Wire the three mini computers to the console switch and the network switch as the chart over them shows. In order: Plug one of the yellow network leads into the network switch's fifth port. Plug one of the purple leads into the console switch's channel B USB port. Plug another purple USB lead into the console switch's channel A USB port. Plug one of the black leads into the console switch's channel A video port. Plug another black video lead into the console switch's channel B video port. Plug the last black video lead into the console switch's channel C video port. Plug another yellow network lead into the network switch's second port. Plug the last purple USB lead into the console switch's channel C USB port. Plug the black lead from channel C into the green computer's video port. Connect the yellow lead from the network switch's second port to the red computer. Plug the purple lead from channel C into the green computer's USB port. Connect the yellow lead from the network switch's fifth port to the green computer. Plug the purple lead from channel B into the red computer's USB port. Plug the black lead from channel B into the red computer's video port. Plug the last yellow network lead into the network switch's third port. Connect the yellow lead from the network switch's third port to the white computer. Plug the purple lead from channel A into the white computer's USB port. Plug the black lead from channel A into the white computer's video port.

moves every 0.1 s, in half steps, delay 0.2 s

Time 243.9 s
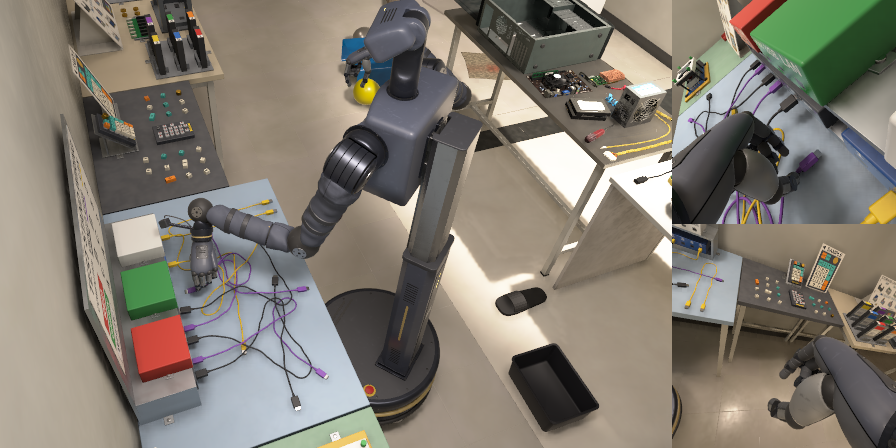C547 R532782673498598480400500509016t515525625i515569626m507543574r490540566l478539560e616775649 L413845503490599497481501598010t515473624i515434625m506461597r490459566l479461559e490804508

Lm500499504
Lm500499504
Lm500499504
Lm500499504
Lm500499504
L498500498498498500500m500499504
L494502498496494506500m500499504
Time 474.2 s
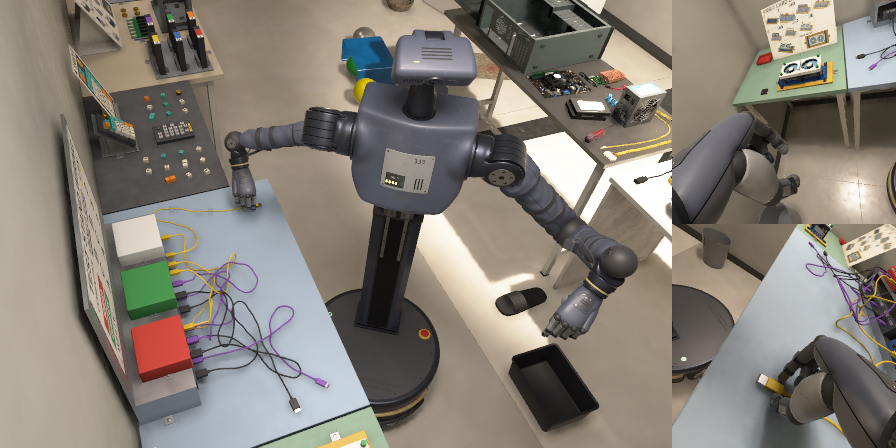C547 R445852590507600502523500403007t515532624i515564626m506544574r490540566l479539560e504778600 L637783429484598512562500578016t515475624i515430625m506457574r490460566l479461560e672782504

Rt500499500i500498499
Rt501512496i502487495m500500498r500500499l500500499
Rt503524490i505475488m500500497r500500497l500500497
Rt504532485i506469484
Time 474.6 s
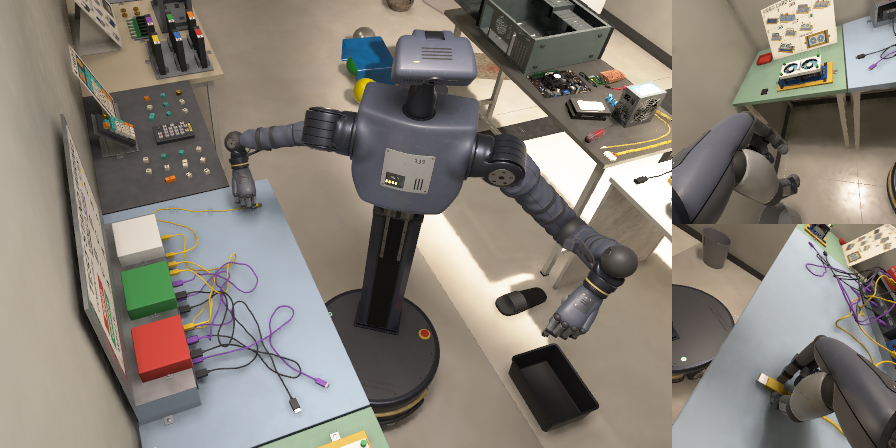C547 R445852590507600502523500403004t515533624i516560626m506544575r490540566l479539560e504778600 L637783429484598512562500578016t515475624i515430625m506457574r490460566l479461560e672782504

R500504502m500500497r500500497l501500497
R500498502m500500497r500500497l501501497
R500492502m500500497
R500484500i506469484m500500497r500500497l500500498
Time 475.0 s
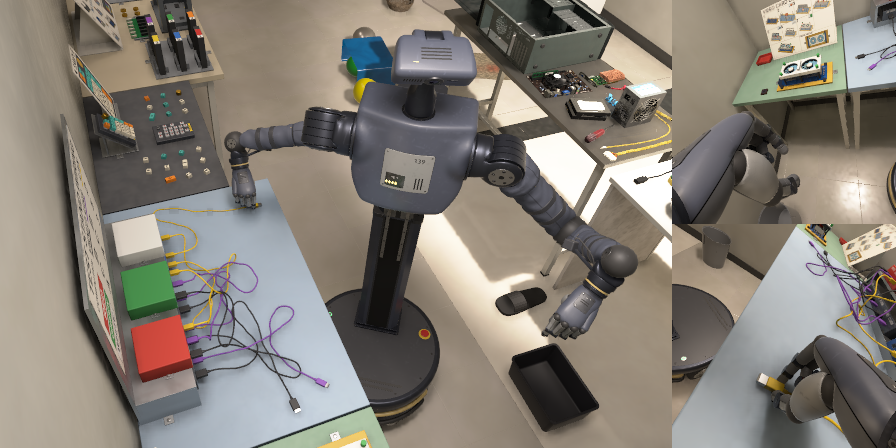C547 R445852591507600502523500403000t515536623i516558625m506544571r490540563l479539556e504778600 L637783429484598512562500578016t515475624i515430625m506457574r490460566l479461560e672782504

R502476500m500500497r500500497l500500498
R500470500
R500470500m500500497r499501498l500501498
R500480500
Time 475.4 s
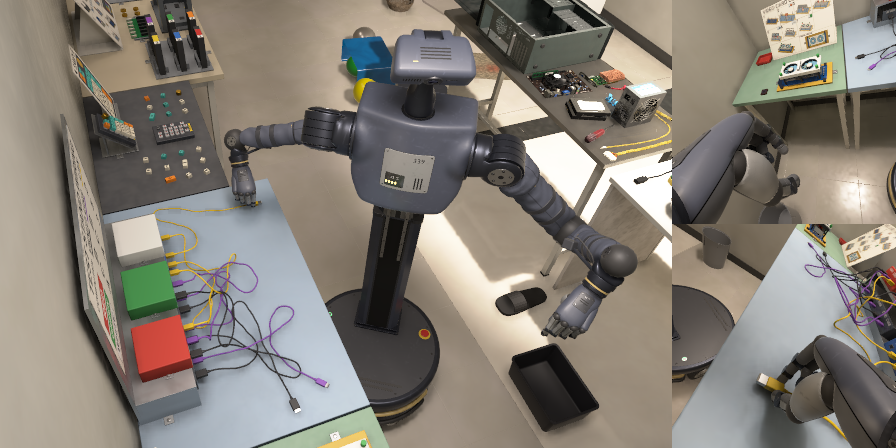C547 R445848591507600502523501403000t515536623i516558625m506544567r491540559l479540553e505776602 L637783429484598512562500578016t515475624i515430625m506457574r490460566l479461560e672782504

hold
Rm500501497r500501499l500501499
hold
R498498500t504527488i506471486r500501499
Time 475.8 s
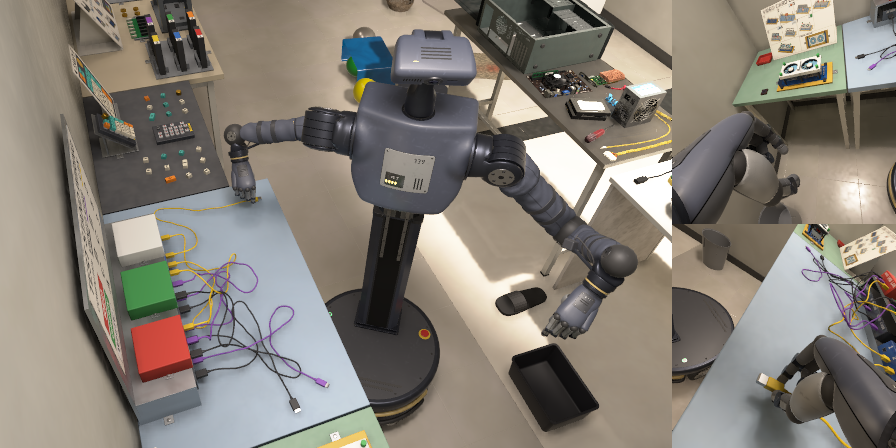C547 R445845591506600502523501403000t515536623i516558625m506544565r490541558l479541552e506775602 L637783429484598512562500578016t515475624i515430625m506457574r490460566l479461560e672782504

R498482498500504500500t504523490i505475488r500501499
R496466494500510500500t503521492i504478490
R491464488500522498500t503518493i504480491r500501499
R483470483500536498500t502517494i503481492
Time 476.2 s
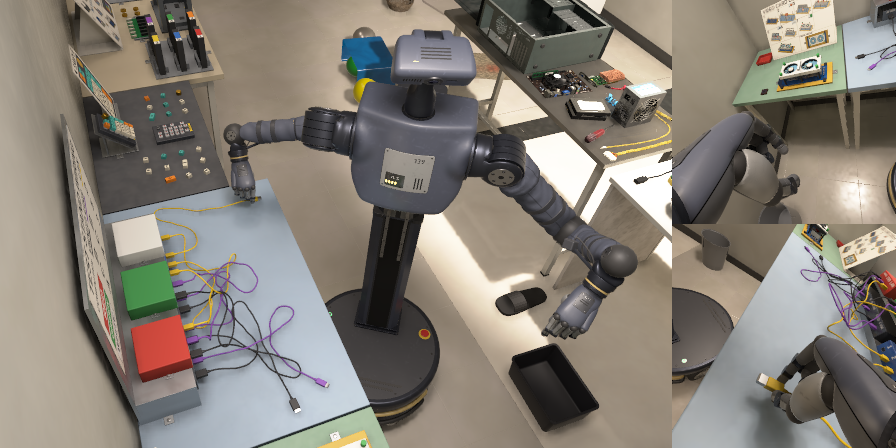C547 R444842591507600502521501402001t515535624i516558625m506545562r490542556l478541551e507774603 L637783429484598512562500578016t515475624i515430625m506457574r490460566l479461560e672782504

R479474475500548496500t502516495i500482493
R475474471500556496500t504515495i499483493
R473472471500560498500i502485494e530506491
R473472471500562498500e530482507
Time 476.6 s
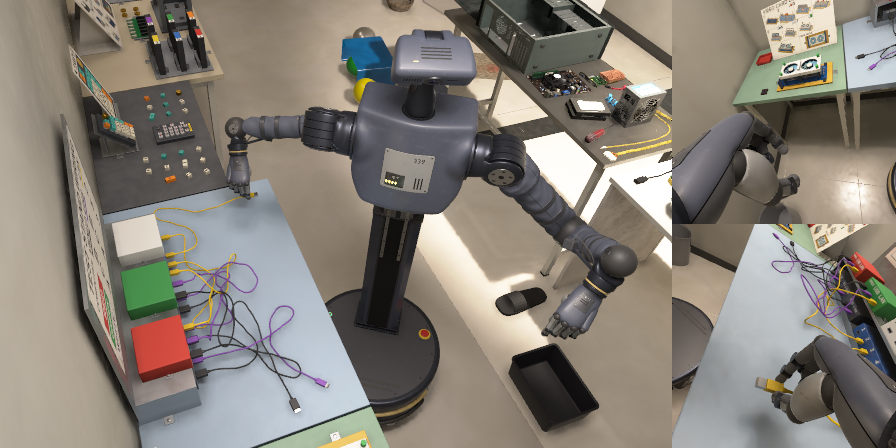C547 R441836587509600501497501400002t514535624i517558625m506545562r490543556l478541551e510775602 L637783429484598512562500578016t515475624i515430625m506457574r490460566l479461560e672782504

R473472469498562498500t503515495e529460523
R475474469498562498500e525450529
R473476469498562498500t502515495i502486495e521444531
R473476471498562498500e513442529
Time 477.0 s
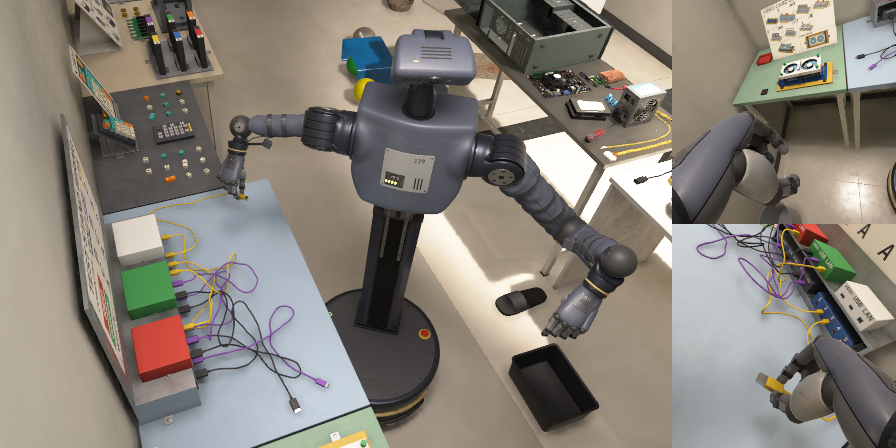C547 R435830580510599496453501412002t516534624i516558625m506545562r490543556l478541551e516772603 L637783429484598512562500578016t515475624i515430625m506457574r490460566l479461560e672782504

R475478471496564498500e513460517
R475482469496564500500e512482505
R477484467496562500500e508498500
R477484467496562498500e502510494
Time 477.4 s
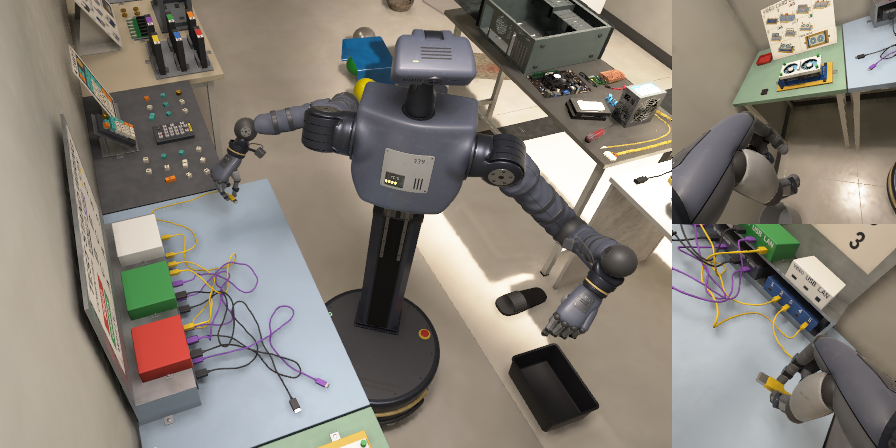C547 R429825574509599490418501442002t516534624i516558625m506545562r490543556l478541551e519761609 L637783429484598512562500578016t515475624i515430625m506457574r490460566l479461560e672782504

R475486469496562498500e495524488
R473490469496562500500e487534485
R473492467498564500500e479542483
R473492467498564502500e467548477
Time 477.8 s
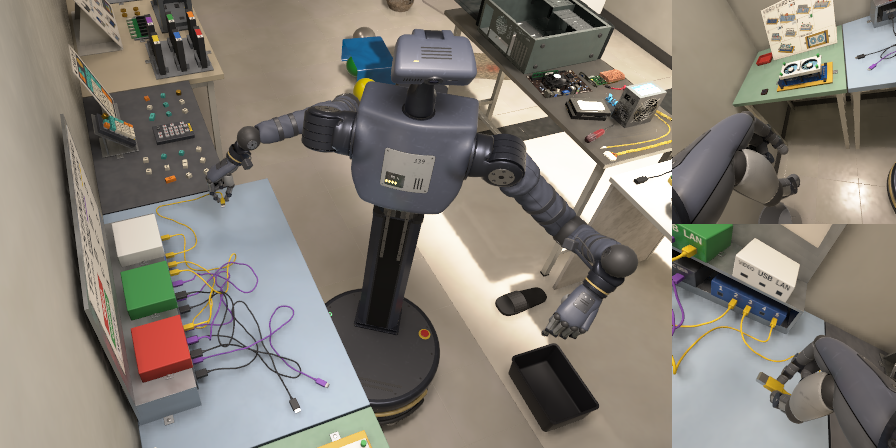C547 R423822566503599483400501490002t516534624i516558625m506545562r490543556l478541551e519765607 L637783429484598512562500578016t515475624i515430625m506457574r490460566l479461560e672782504

R473492469498564502500e466568461
R473492469496564502500e463586441
R475494469498564502500t501514495e455590428
R475496467498562502500e445584422
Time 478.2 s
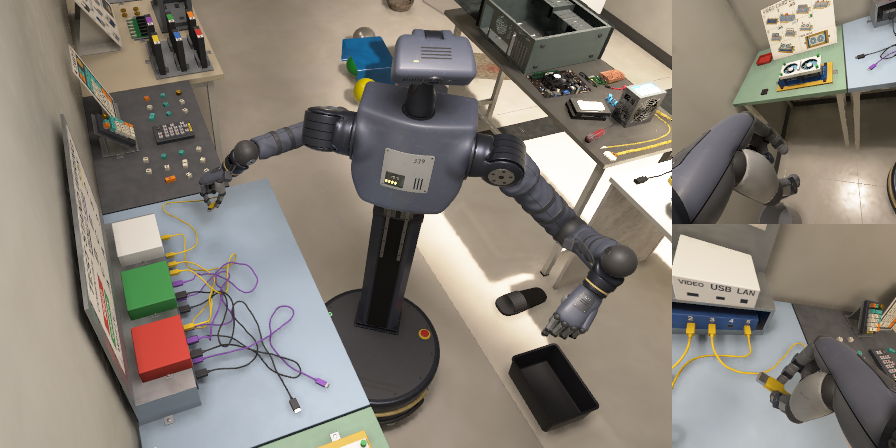C547 R417820559493598482407500537002t516534624i516558625m506545562r490543556l478541551e512779599 L637783429484598512562500578016t515475624i515430625m506457574r490460566l479461560e672782504

R473500469498558500500e439572423
R471502473500554500500e437558425
R471506477500546500500e441542432
R473510483500538500500e450530444
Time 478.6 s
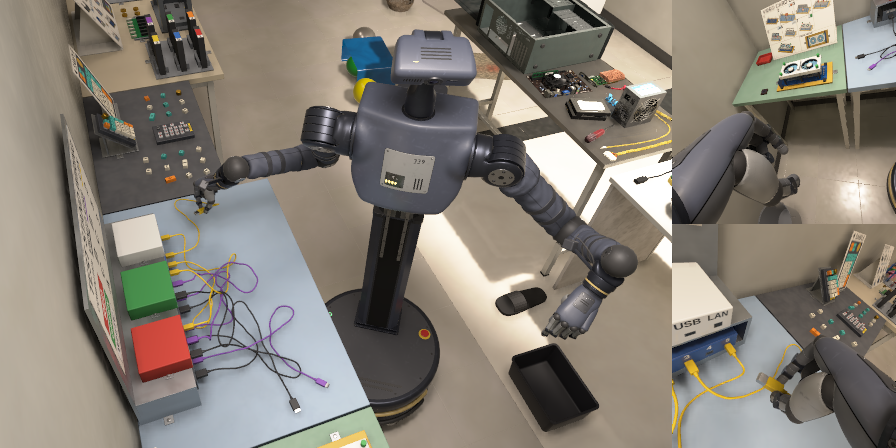C547 R412819553485598484429500570002t516535624i516558625m506545562r490543556l478541551e503792587 L637783429484598512562500578016t515475624i515430625m506457574r490460566l479461560e672782504

R478510489502528500500
R484506493502518500500
R492504496
R498502498500502500500
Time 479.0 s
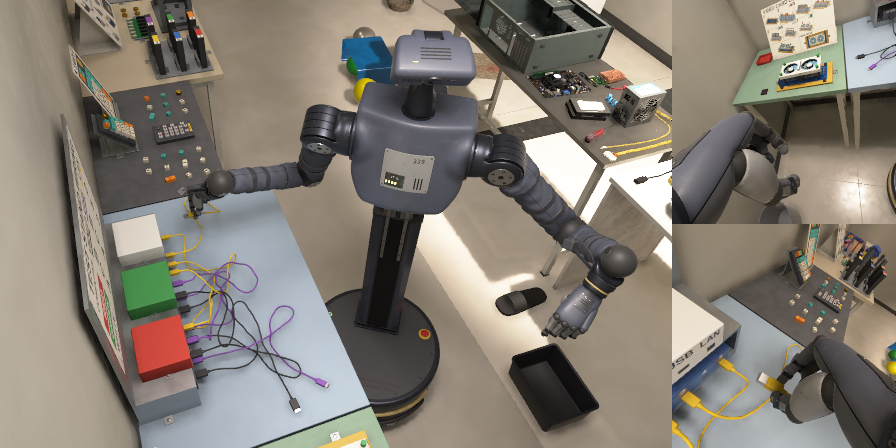C547 R405821549480597490453499588002t516535624i516558625m506545562r490543556l478541551e491799573 L637783429484598512562500578016t515475624i515430625m506457574r490460566l479461560e672782504

R500500500
hold
hold
hold
R484506493502504500500
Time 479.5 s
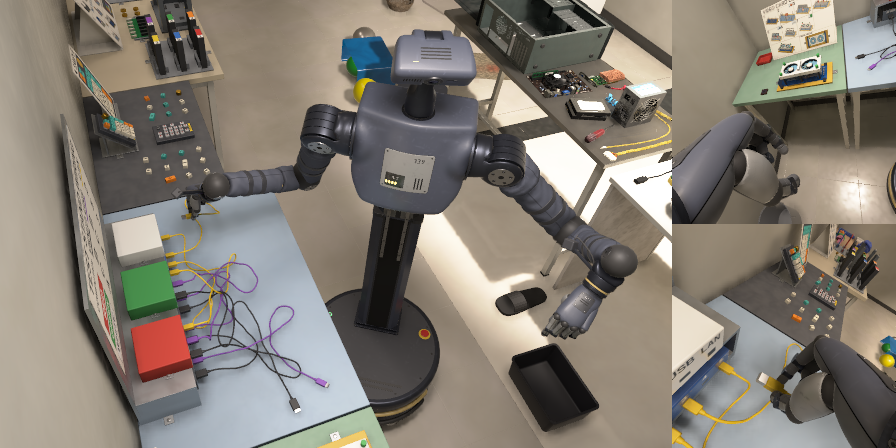C547 R405821549480597490455499589002t516535624i516558625m506545562r490543556l478541551e490800572 L637783429484598512562500578016t515475624i515430625m506457574r490460566l479461560e672782504

R465510483502510500500
R453512476502512502500
R447512476504510502500
R453510480504508502500
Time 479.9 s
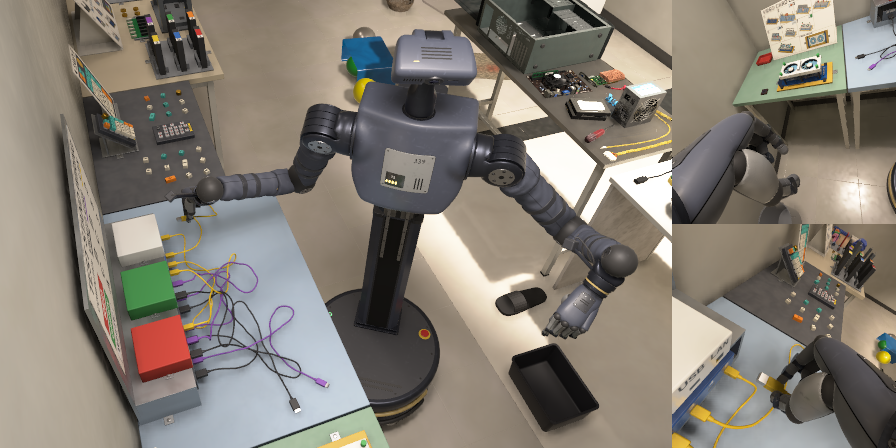C547 R400822547479597492459499591002t516535624i516558625m506545562r490543556l478541551e487800570 L637783429484598512562500578016t515475624i515430625m506457574r490460566l479461560e672782504

R463506484502506500500e461494480
R476502489
R484502495
R492502496
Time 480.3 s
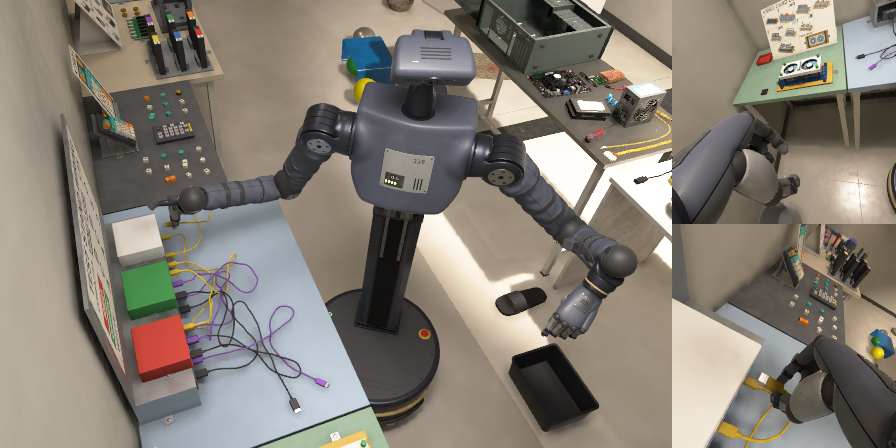C547 R390824543479598496465496593002t516535624i516558625m506545562r490543556l478541551e475800562 L637783429484598512562500578016t515475624i515430625m506457574r490460566l479461560e672782504

hold
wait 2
R498498500
R494498500
R494498500
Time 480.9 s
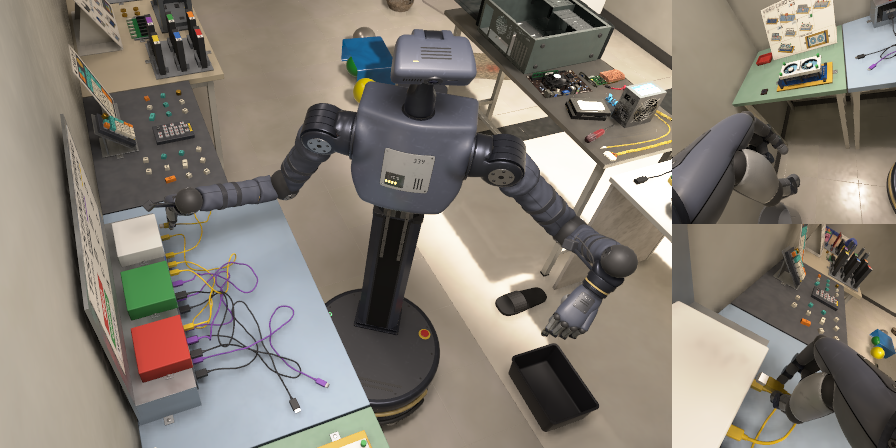C547 R389824542478598496464496593002t516535624i516558625m506545562r490543556l478541551e475800562 L637783429484598512562500578016t515475624i515430625m506457574r490460566l479461560e672782504

R494498498
R494498498
R494500498
R496500498
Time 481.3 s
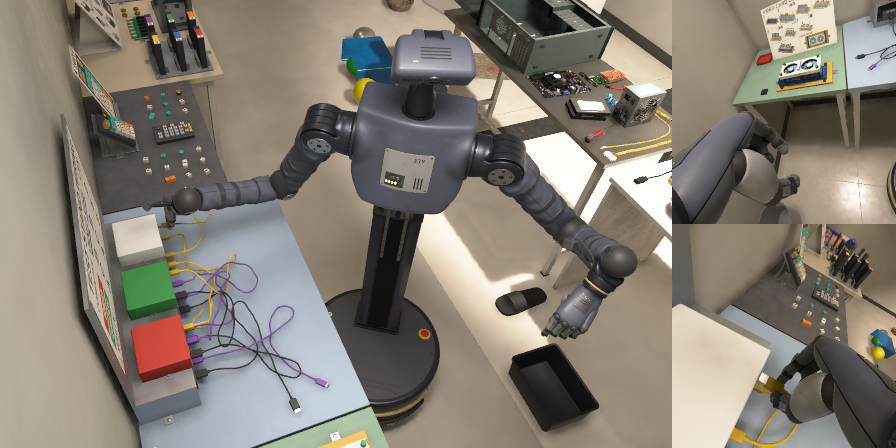C547 R388824542478598495465497593002t516535624i516558625m506545562r490543556l478541551e473800561 L637783429484598512562500578016t515475624i515430625m506457574r490460566l479461560e672782504

R496500498
R496500498
hold
hold
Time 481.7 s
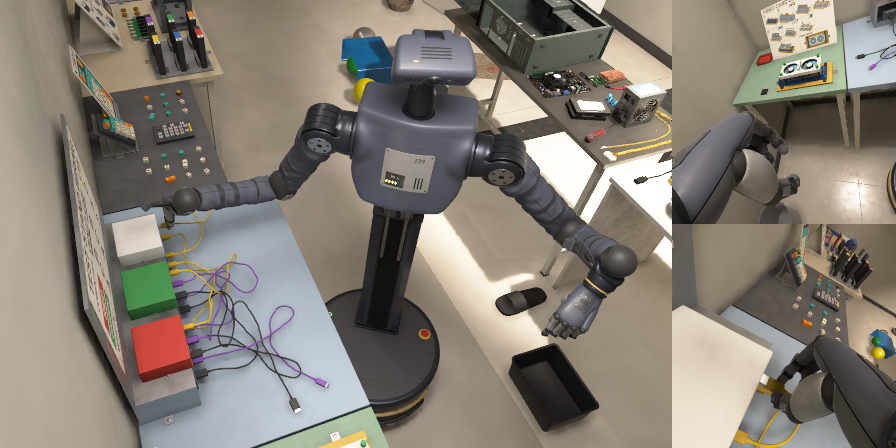C547 R387824542479598496465496593002t515535624i516558625m506545562r490543556l478541551e473799561 L637783429484598512562500578016t515475624i515430625m506457574r490460566l479461560e672782504

R496498496502502498500t502517494i503482493m500500501
R494496496504502494500t504527488i506472486
R494494494506502490500t504530486i506469484
R494494494506502490500t505531485i506468483
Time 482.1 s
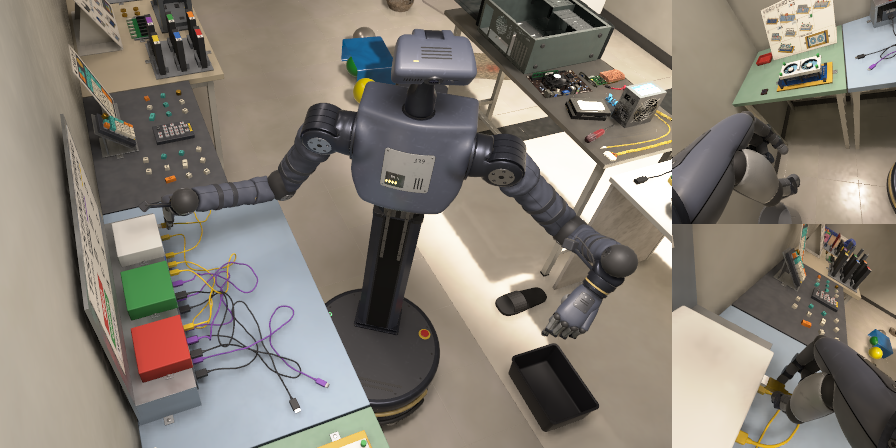C547 R387824542481598497465496594002t514535624i516558625m506545563r490543556l478541551e471799560 L637783429484598512562500578016t515475624i515430625m506457574r490460566l479461560e672782504

R492496494506502492500
R492498492506502492500t506530486i506468483
R490498490
R488498489502500496500
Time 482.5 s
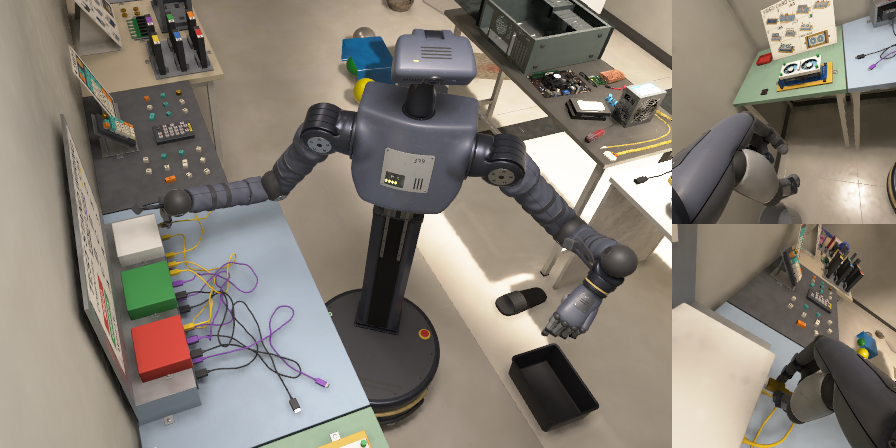C547 R386823541488599502467494594000t513536623i516558625m506545563r490543556l478541551e467798558 L637783429484598512562500578016t515475624i515430625m506457574r490460566l479461560e672782504

R488500489
R488500489
R485500487
R481500485
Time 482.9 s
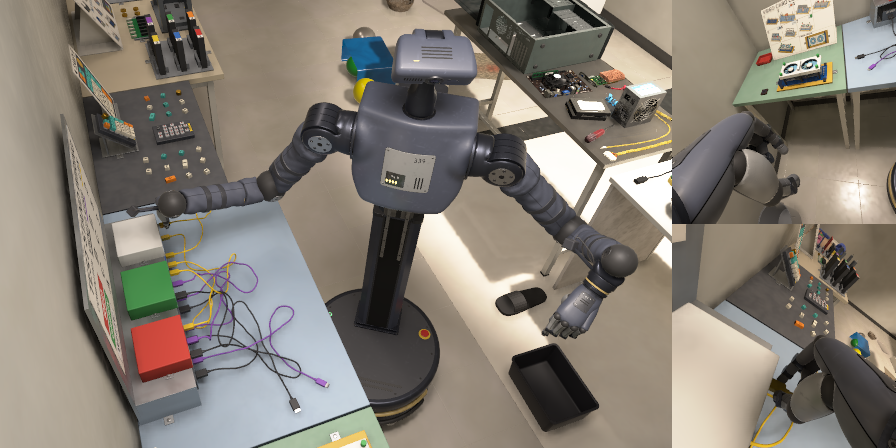C547 R385823541490599503468493594000t513537623i516559626m506545563r490543556l478541551e464797556 L637783430484598512562501578016t515475624i515430625m506457574r490460566l479461560e672782504

R481500483t509529487m500500499 L496500498
R481502483
Rt507529486
hold
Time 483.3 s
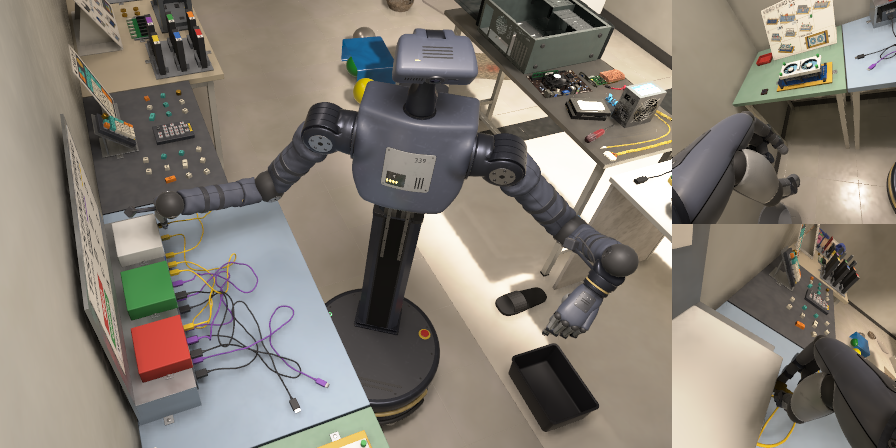C547 R384823540490599503468494594000t512537623i516559626m506545563r490543556l478541551e463797555 L638783430484598512562501578016t515475624i515430625m506457574r490460566l479461560e672782504

hold
hold
R488500491
R490500492t504515494i503482493
R496500498500500502500t501500500i500499500
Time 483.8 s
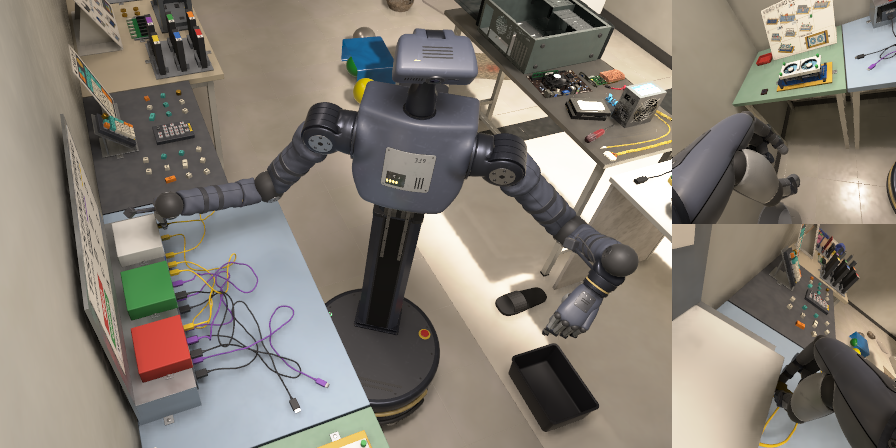C547 R384823540490599504468493595000t511537623i516560626m507545562r490543556l478541551e463797555 L638783430484598512562501578016t515475624i515430625m506457574r490460566l479461560e672782504

R498500500t500498500i500501500 L496500496
R500500500500500500500t500497500i500502500
Rt500497500i500503499
Rt501492500i499506499m500500502r500499502l500499501
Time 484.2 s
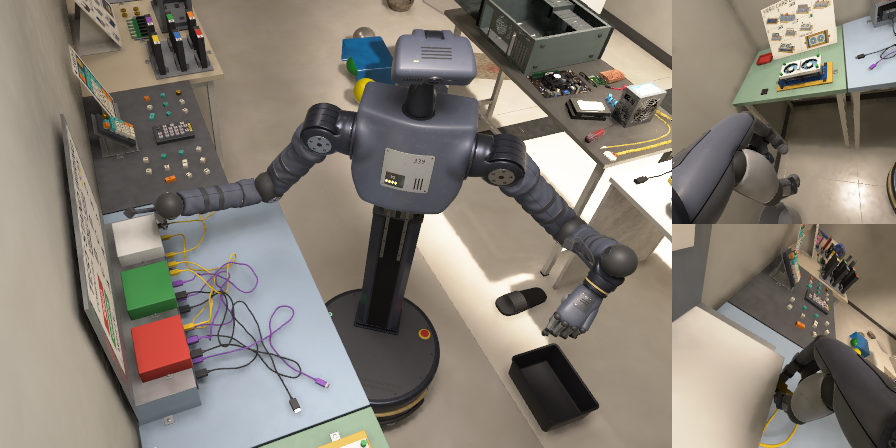C547 R384823539489599504468493595003t511535623i515562626m507545562r490543556l478541551e463797555 L637783429484598512562500578016t515475624i515430625m506457574r490460566l479461560e672782504

R504496502t502492501i499507499m500497504r500497503l501497503
R506488502t503493501i500504500m500499506r500498506l500498505
R512480505500494500500m500499508r500499504l500499503
R524474511500486500500r500500503l500500502
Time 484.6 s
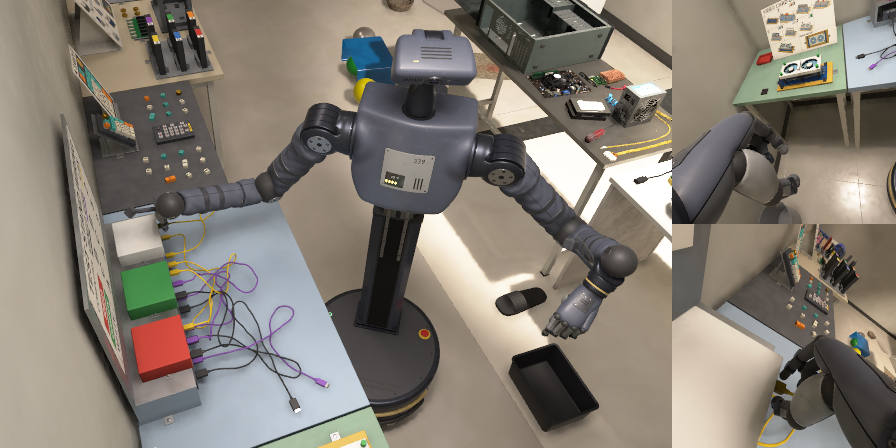C547 R384822540490599504468493595013t512528623i515569625m507543565r490541558l479539553e463797555 L637783429484598512562500578016t515475624i515430625m506457574r490460566l479461560e672782504

R539472512500474500500i500499500m500500505r500500502l501500502e530500551
R551472512500462500500r500500502e545498566
R566478491500452500500m500500502r500500502e557498564
R580486457500446498500t501500501r500500502l500500502e558500552
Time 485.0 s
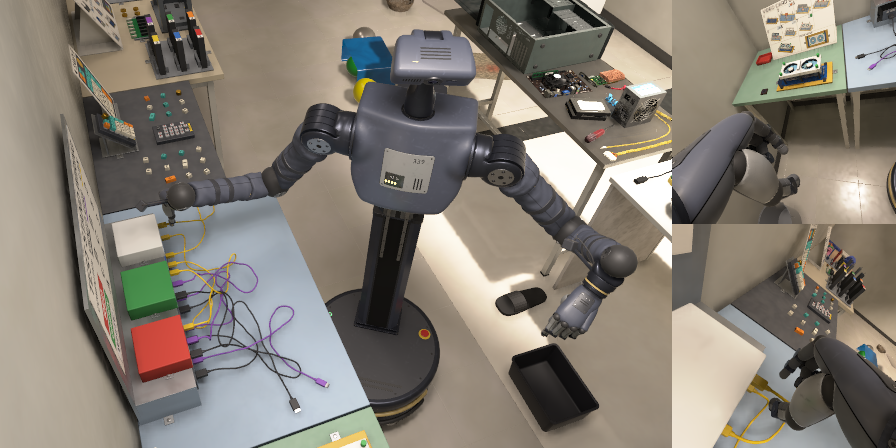C547 R390817542489599502455493589016t514526624i515569625m507543573r490540563l479539557e467797562 L637783429485598512562500578016t515475624i515430625m506457574r490460566l479461560e672782504

R587494426500444498500r500500502e550500536
R588498410500448498500t501500500r500500502e537500520
R586500406500450498500l500500501e524500511
R586502406498450496500e514502505
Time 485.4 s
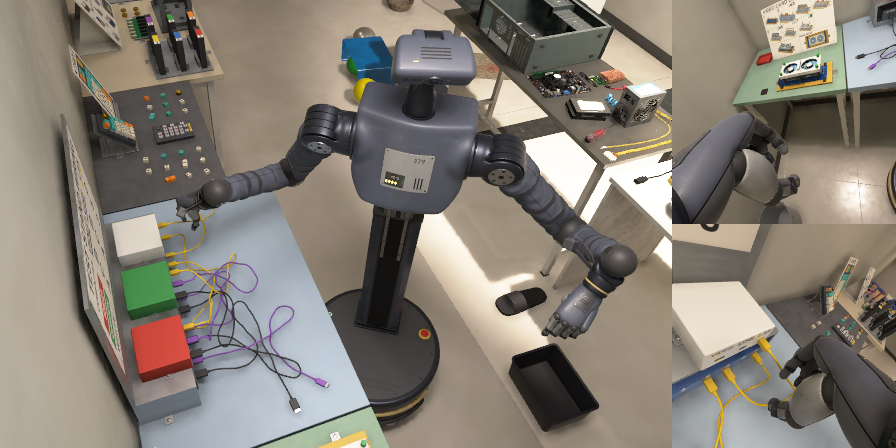C547 R408814531489599498424493564016t515525625i515569625m507543574r490540565l479539559e479797573 L637783429484598512562500578016t515475624i515430625m506457574r490460566l479461560e672782504

R586504404498450496500e506502500
R586504404500450498500e500504494
R584508404500450498500e493504486
R584510404500450496500e487508481
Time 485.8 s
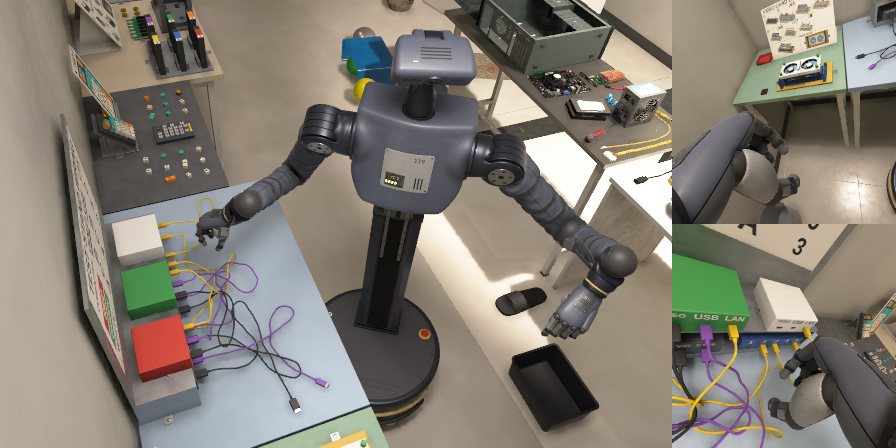C547 R427814510492600495405494532015t515525624i515569625m507543574r490540566l478539559e483797575 L637783429484598512562500578016t515475624i515430625m506457574r490460566l479461560e672782504

R584512402498450496500e485510471
R584516404500450498500e484512465
R584520404500450498500e484514457
R584522404500450498500e486516451
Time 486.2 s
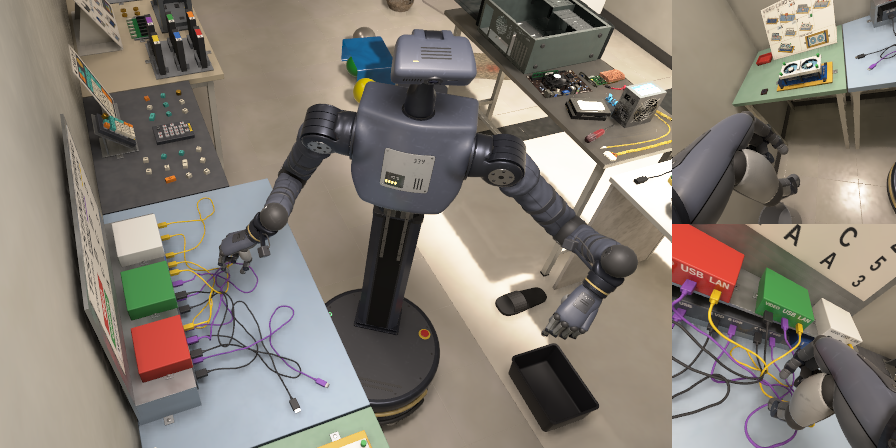C547 R448817487497600493401496491015t515525624i515569625m507543574r490540566l478539559e480799568 L637783429484598512562500578016t515475624i515430625m506457574r490460566l479461560e672782504

R584526404500450498500e488516446
R582528404500450498500e490514442
R582530404500450498500e493512438
R582534404500452498500e495512434
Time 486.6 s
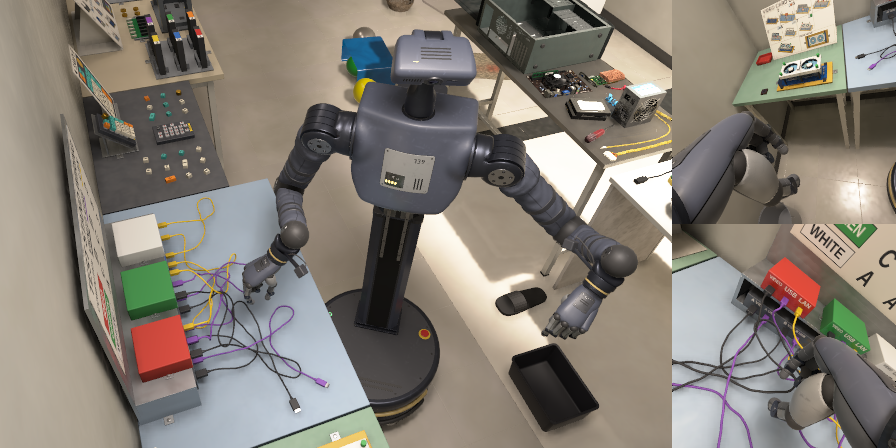C547 R464821469500600493409497459015t515525624i515569625m507543574r490540566l478539559e478802560 L637783429484598512562500578016t515475624i515430625m506457574r490460566l479461560e672782504

R582536406502452498500
R580534405502450498500
R576536409500452498500
R571540417500458498500
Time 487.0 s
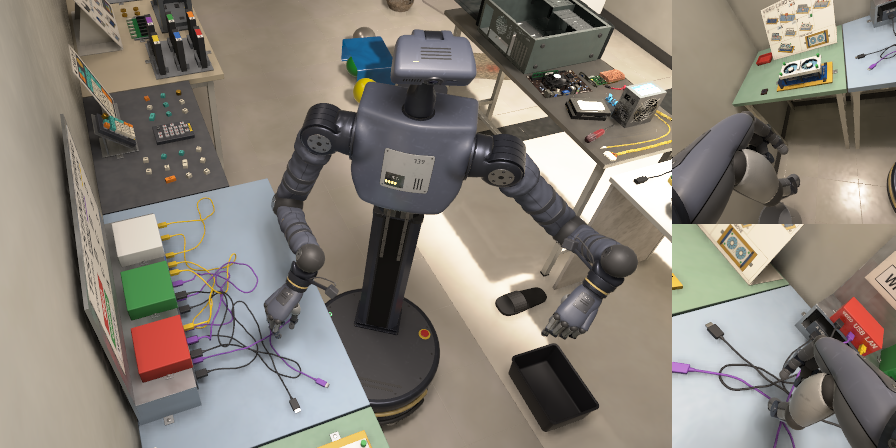C547 R482828449503600495429499429015t515525624i515569625m507543574r490540566l478539559e477805546 L637783429484598512562500578016t515475624i515430625m506457574r490460566l479461560e672782504

R555548436500468498500
R534556457500478500500
R515556477500488500500
R504546492
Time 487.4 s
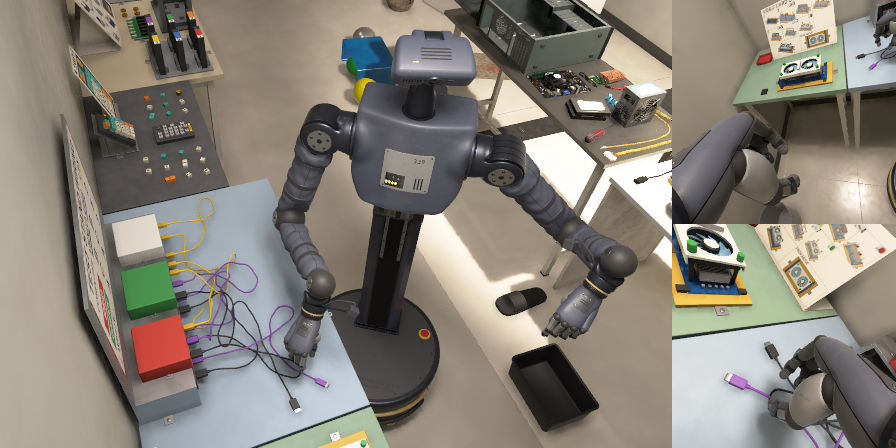C547 R497839432505600497453500412015t515525624i515569625m507543574r490540566l478539559e479806531 L637783429484598512562500578016t515475624i515430625m506457574r490460566l479461560e672782504

R498530498
hold
hold
hold
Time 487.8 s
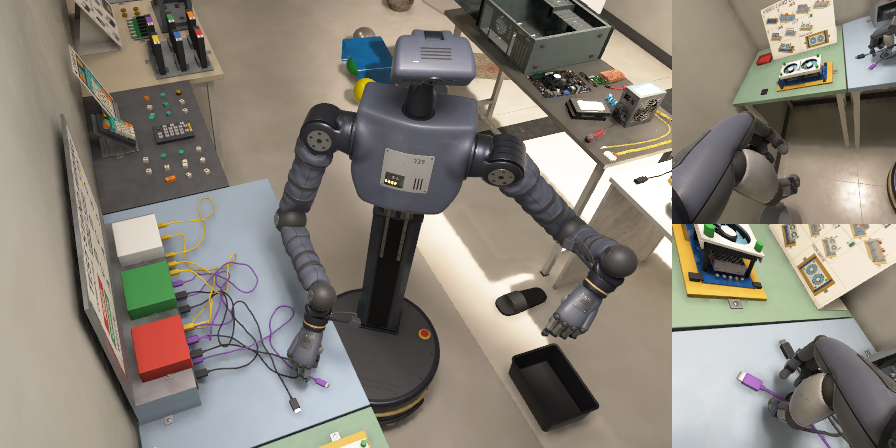C547 R497846431506600497455500411015t515525624i515569625m507543574r490540566l478539559e480806531 L637783429484598512562500578016t515475624i515430625m506457574r490460566l479461560e672782504

hold
R506504496
R516506491
R520510489498500500500
R520512489
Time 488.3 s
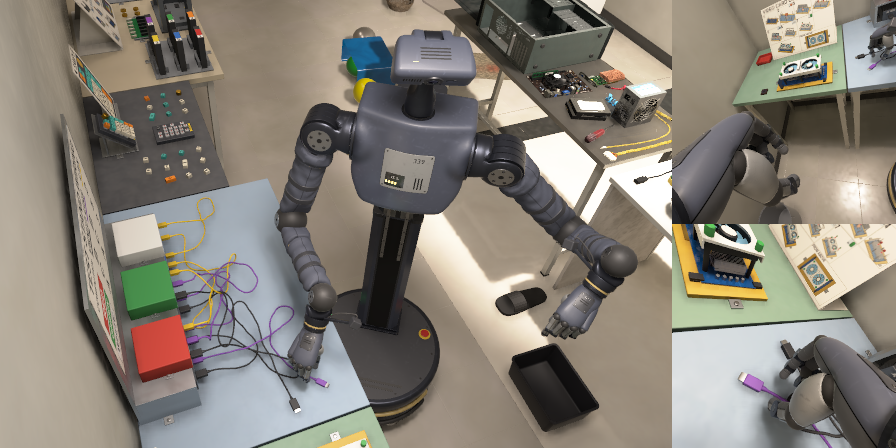C547 R499846430506600497455500411015t515525624i515569625m507543574r490540566l478539559e481806530 L637783429484598512562500578016t515475624i515430625m506457574r490460566l479461560e672782504

R516516493
R510518496e502500494
R504518498
R500518500
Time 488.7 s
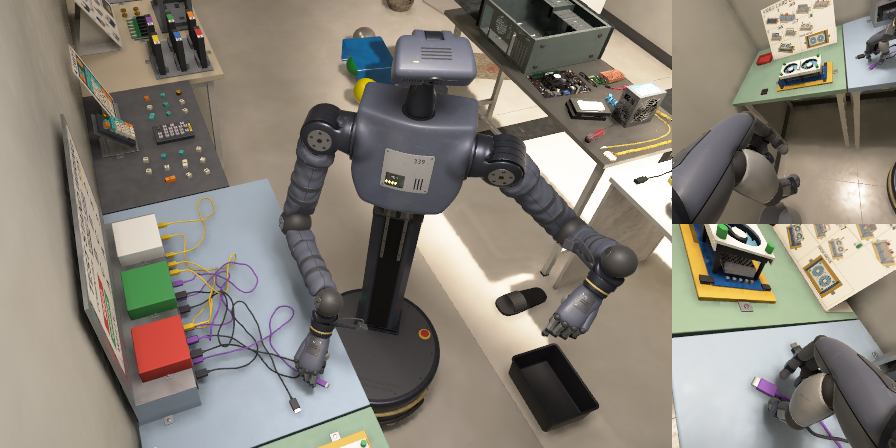C547 R502850429506600497455499411015t515525624i515569625m507543574r490540566l478539559e483806529 L637783429484598512562500578016t515475624i515430625m506457574r490460566l479461560e672782504

R500518500
R500516500
R500514502
hold
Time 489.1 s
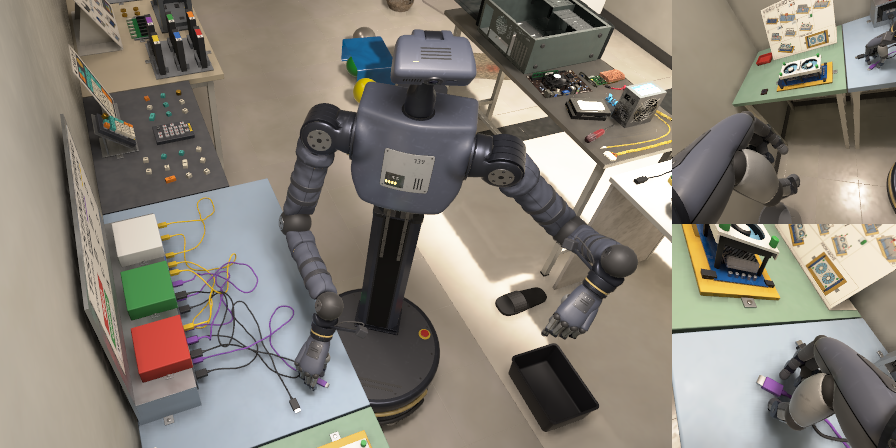C547 R502852428506600496455499411016t515525624i515568625m507543574r490540566l478539559e483806529 L637783429484598512562500578016t515475624i515430625m506457574r490460566l479461560e672782504

L498500496
hold
Rt500503500i500496500
Rt500504500
Ri500495500
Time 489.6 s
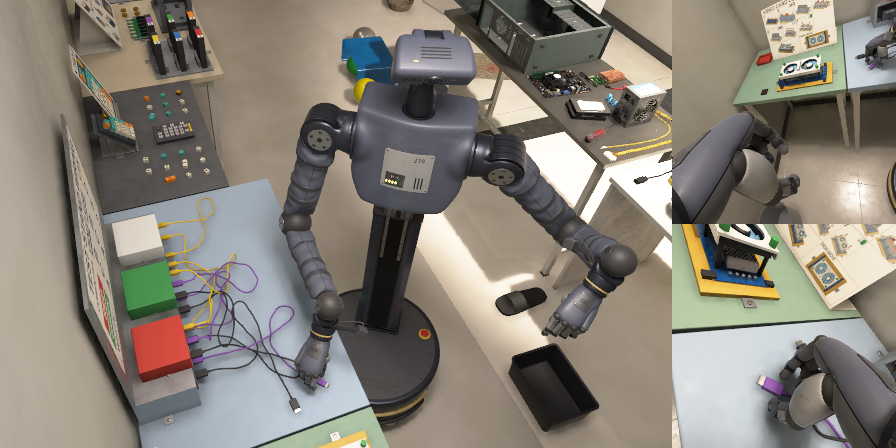C547 R502852428506600496455499411016t515525624i515568626m507543574r490540566l478539559e483806529 L637783430484598512562500578016t515475624i515430625m506457574r490460566l479461560e672782504

Ri501494500
Rt501505500i501494500
Ri501493500
Rt500504500i501493499
Rt500504500i501492499
Rt500504500i501492499
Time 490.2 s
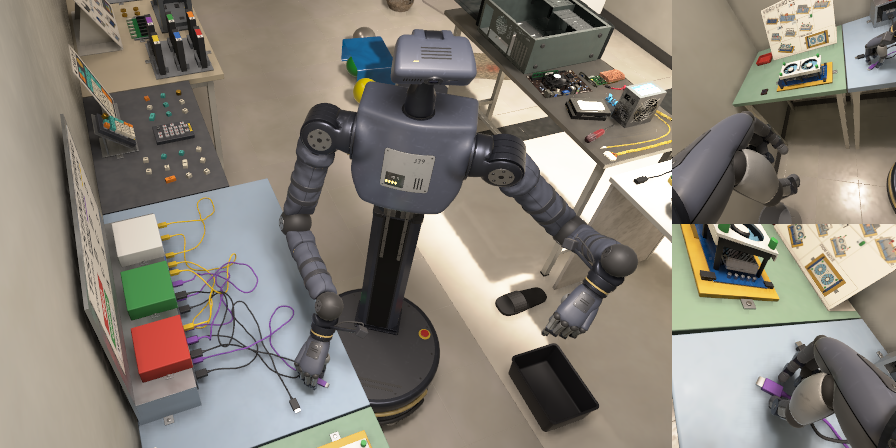C547 R502852428506600495455498411010t515528624i515564626m507543574r490540566l478539559e483806529 L637783429484598512562500578016t515475624i515430625m506457574r490460566l479461560e672782504

Rt500504500i501493500
Rt501510497i502488496m500500499r500500499l501500499
Rt502523491i504477489m500500497r500500497l501501498
R500514504t504532485i507468481l501500497
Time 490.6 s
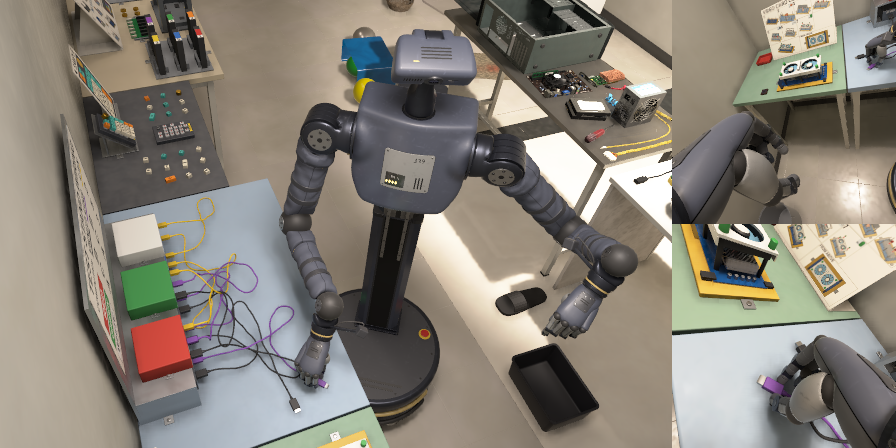C547 R502852428506600495455498411005t515531625i516559627m507543574r490540566l478539559e484806529 L637783430484598512562500578016t515475624i515430625m506457574r490460566l479461560e672782504

R502506504m500500497r500500497
R500496504500500500500t504531486i504467482m500500497r500500497l500500498
R498486502i506468483m500500497r500500497l500500498
R498476500t506532486m500500497r500500497l501501498
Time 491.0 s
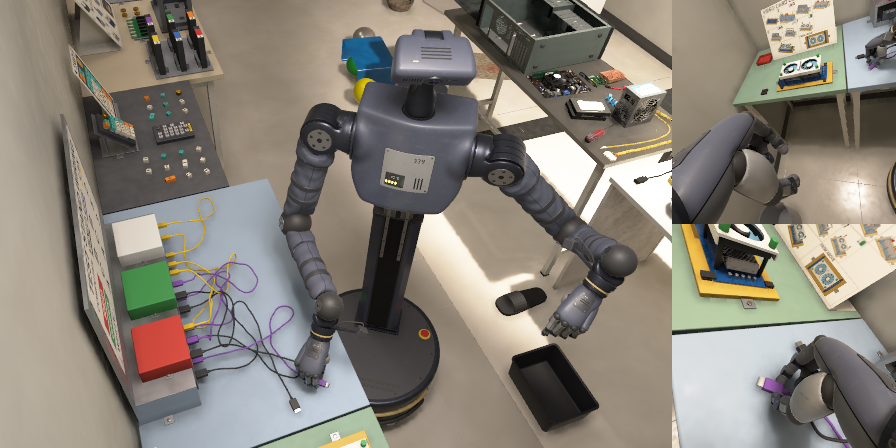C547 R502852428506600496455499411002t514533624i516557625m507543570r490540563l479539556e483807529 L637783429484598512562500578016t515475624i515430625m506457574r490460566l479461560e672782504

R500470500m500500497r500500497l501501498
R500468500
R500480500t506532485m500500497r500501498l500500498
hold
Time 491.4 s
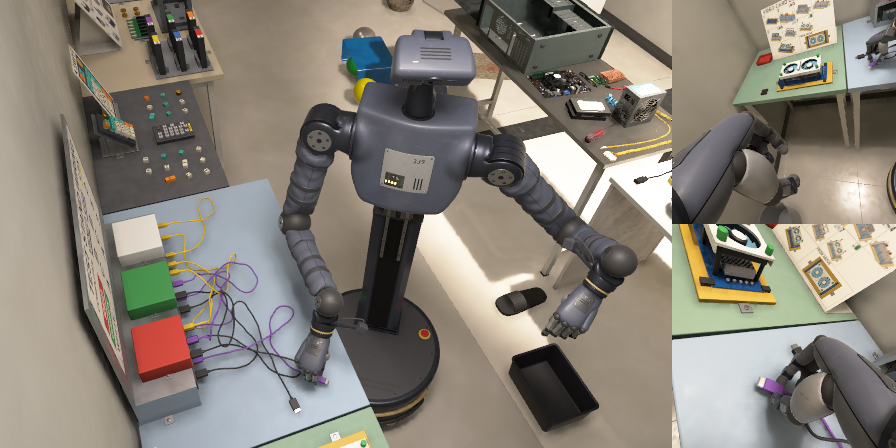C547 R502847428506600495455498411003t514533624i516557625m507543567r491540559l479540554e483806529 L637783429484598512562500578016t515475624i515430625m506457574r490460566l479461560e672782504

R500500500
Rm500501498r499501498l500501499
R498498502t506529487i506471485
R497492518t506526490i505474488r499501499
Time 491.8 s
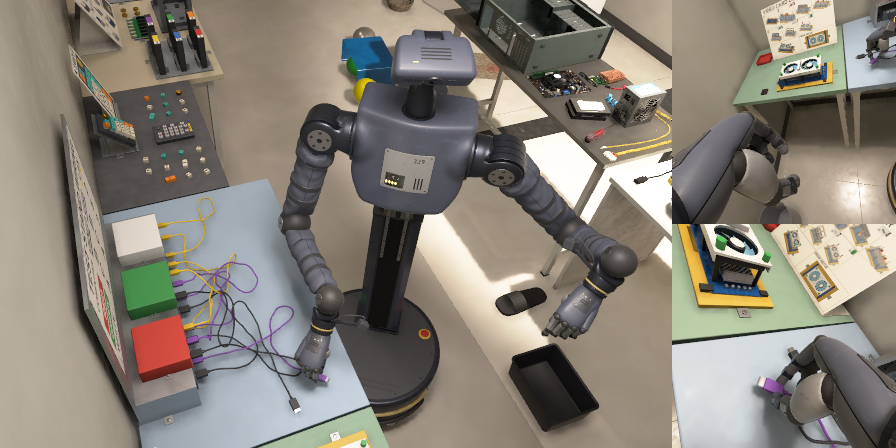C547 R502845428506600495455498411002t514533624i516557625m507544564r491541558l479540552e483806529 L637783429484598512562500578016t515475624i515430625m506457574r490460566l479461560e672782504

R494486536t505523492i504477490m500501499r500502499l500501499
R488478559t504521492i504479491
R485472577t503520493i503480492
R482464597t503519494e463484582
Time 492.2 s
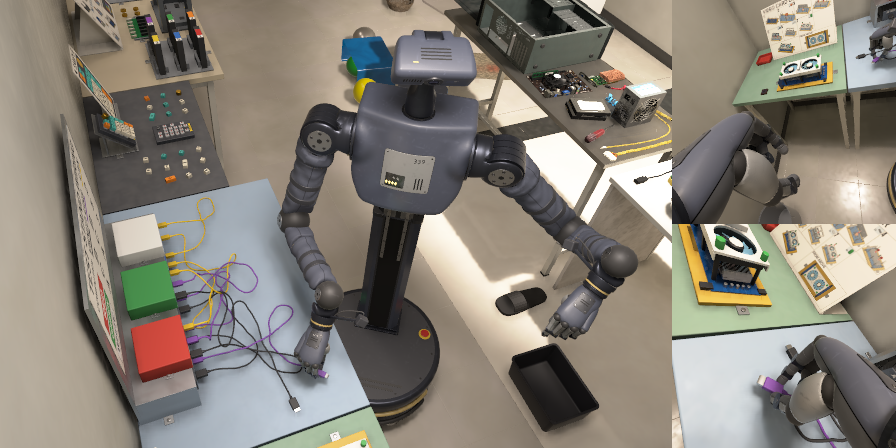C547 R501843434506600495455498411004t515533624i517558626m507545563r490543556l478541551e481806536 L637783429484598512562500578016t515475624i515430625m506457574r490460566l479461560e672782504

R477460607502502500500t503518494i503481493e458474594
R457460608502514498500t503517494i503482493e464468600
R436464603500528498500
R414470590500542498500
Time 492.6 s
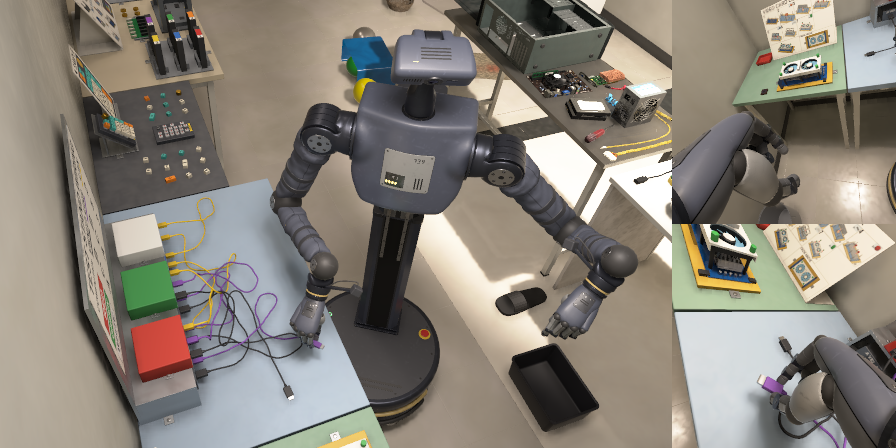C547 R496835455506600495453498412004t516533624i516558626m507545562r490543556l478542551e473801556 L637783429484598512562500578016t515475624i515430625m506457574r490460566l479461560e672782504

R397474578500554498500i503483493
R391476573498560496500t502516495
R389478573498562496500e513470564
R391480577498562498500e516472555
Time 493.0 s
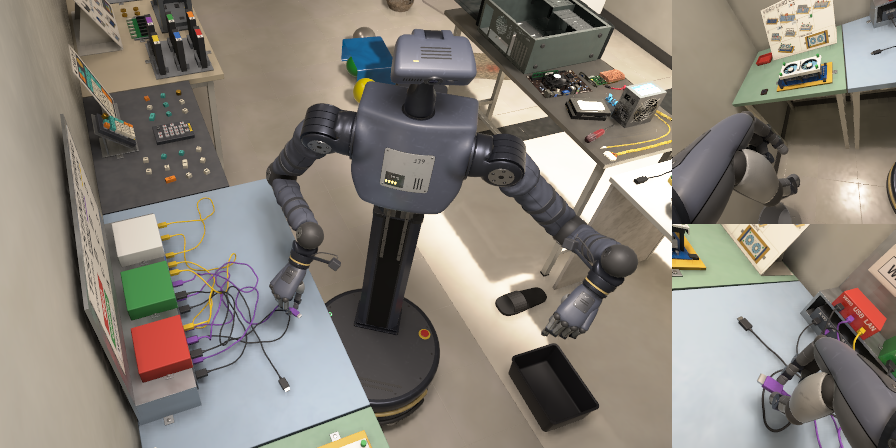C547 R477828474506599492427499432004t516533624i516558626m507545562r490543556l478542551e473794574 L637783429484598512562500578016t515475624i515430625m506457574r490460566l479461560e672782504

R391480581498564500500e526478549
R395482585496566500500e538484542
R400482588496566500500e541490534
R406486592496566500500e543496524
